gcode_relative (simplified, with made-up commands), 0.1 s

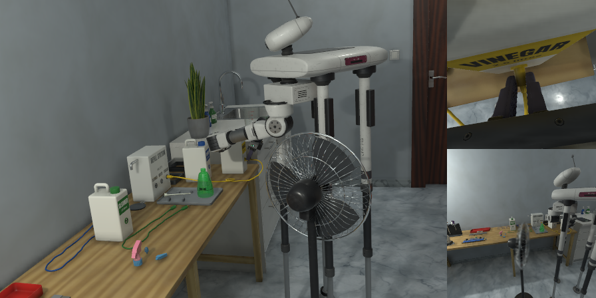R 87 -490 86, 22 -41 -89, -75 -65 11, 14. Base. Camera 1476 1562 786, -50 -83 -25, -84 53 -9

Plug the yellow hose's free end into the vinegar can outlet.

G91 G1 X-0.1 Y-0.1 Z0.0 A0.6 B-0.4 C0.0 S0.3
